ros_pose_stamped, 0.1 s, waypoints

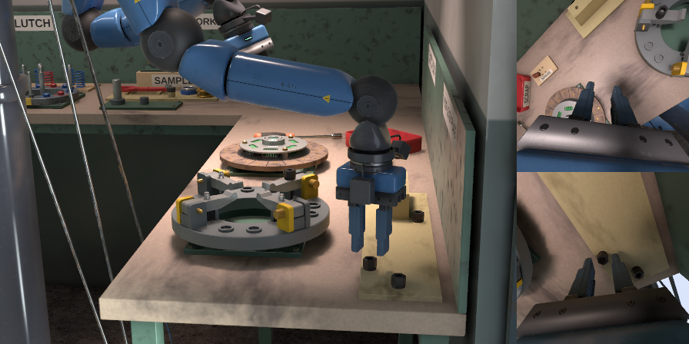R 507 -390 50, 0 0 -100, 83 -56 0, 30. L 399 65 209, 37 -19 -91, -85 -45 -26, 30. Base. Camera 228 -1557 511, 9 96 -28, 99 -10 -2
right_pose: {position: {x: 0.5068, y: -0.3897, z: 0.0495}, orientation: {x: 0.882, y: 0.471, z: 0.000, w: 0.002}}
right_gripper: {position: 0.0301}
left_pose: {position: {x: 0.3985, y: 0.0650, z: 0.2094}, orientation: {x: -0.825, y: 0.523, z: -0.214, w: 0.021}}
left_gripper: {position: 0.0301}
base: {forward: 0.0000, left: 0.0000, turn_left: 0.000}

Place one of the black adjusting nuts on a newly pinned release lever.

right_pose: {position: {x: 0.5068, y: -0.3900, z: 0.0495}, orientation: {x: 0.882, y: 0.471, z: 0.000, w: 0.002}}
left_pose: {position: {x: 0.4001, y: 0.0663, z: 0.2075}, orientation: {x: -0.824, y: 0.524, z: -0.215, w: 0.024}}
base: {forward: 0.0001, left: -0.0001, turn_left: 0.000}
